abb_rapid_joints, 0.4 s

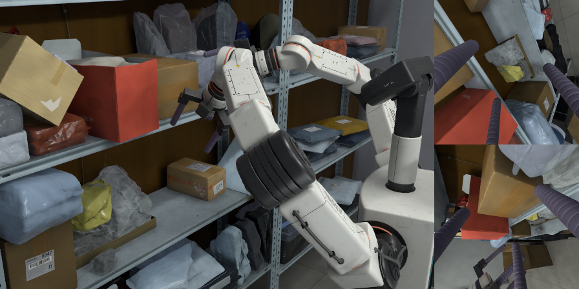R joints 146 48 82 110 65 67 58, 606 -85 1204, 89 35 -28, 24 -90 -36, 116. L joints 157 40 65 102 -35 -81 -38, 567 85 1094, 56 -28 -78, -67 39 -63, 116. Torso joints 447. Camera -70 1203 1493, 43 -84 -32, -89 -46 0
T_ROB_R: MoveAbsJ [146.2,48.1,82.0,109.7,64.5,66.8,57.8], vmax, fine, tool0;
T_ROB_R: g_MoveTo 115.6;
T_ROB_L: MoveAbsJ [156.8,39.8,65.0,102.2,-35.3,-80.8,-37.7], vmax, fine, tool0;
T_ROB_L: g_MoveTo 116.0;
Set_torso [446.8];

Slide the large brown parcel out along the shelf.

T_ROB_R: MoveAbsJ [146.6,33.9,83.8,92.1,63.9,68.0,62.4], vmax, fine, tool0;
T_ROB_R: g_MoveTo 116.0;
T_ROB_L: MoveAbsJ [156.9,35.0,64.8,84.7,-22.7,-97.8,-42.2], vmax, fine, tool0;
